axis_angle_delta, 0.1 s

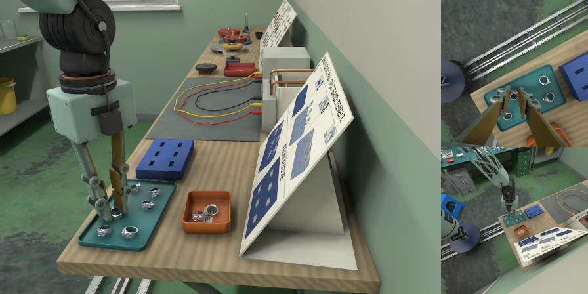R 740 -315 883, 0 0 -100, 80 -59 0, 24. Base. Camera 172 -602 1295, 89 11 -44, 11 -99 -2

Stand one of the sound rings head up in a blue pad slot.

position: 0.1 0.0 2.0; rotation: -0.01 -0.03 1.00 0.8; gripper: 2.0
